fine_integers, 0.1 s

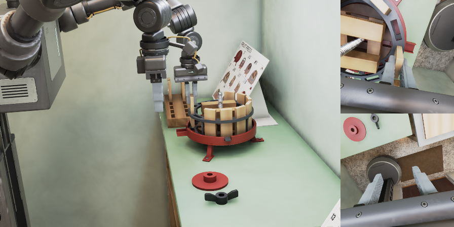R 430 -359 330, 0 0 -100, -8 -100 0, 60. L 564 99 178, 0 0 -100, -100 1 0, 11. Base. Camera 385 -1407 676, 6 94 -34, 99 -9 -6
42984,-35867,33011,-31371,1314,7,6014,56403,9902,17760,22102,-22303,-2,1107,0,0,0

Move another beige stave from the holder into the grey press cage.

42970,-35852,33022,-31377,1315,24,6014,56417,9903,15443,22113,-22305,45,7,10,0,-4
